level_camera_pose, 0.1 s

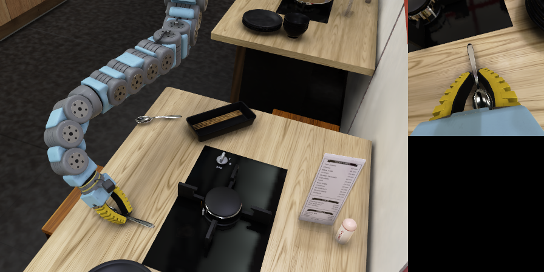R -174 885 602, 59 79 -18, -29 0 -96, 12. Base. Camera 897, 4 68 73, 100 -5 0
R457721401559579482471500404012 B500500500

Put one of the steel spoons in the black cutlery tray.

R457721401559579482470500404009
